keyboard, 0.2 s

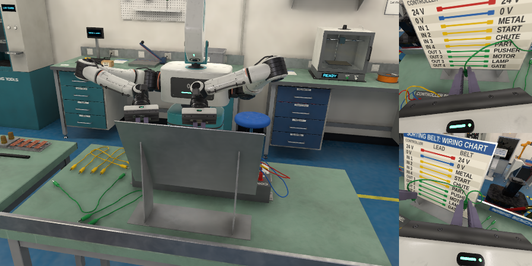R -188 482 1042, 16 43 -89, -98 1 -17, 12. L 13 509 1037, 3 63 -77, -100 2 -2, 12. Base. Camera 725, 1 39 92, 100 -3 0

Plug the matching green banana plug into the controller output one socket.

R> x12 L> x12 B -39 1 -2.5
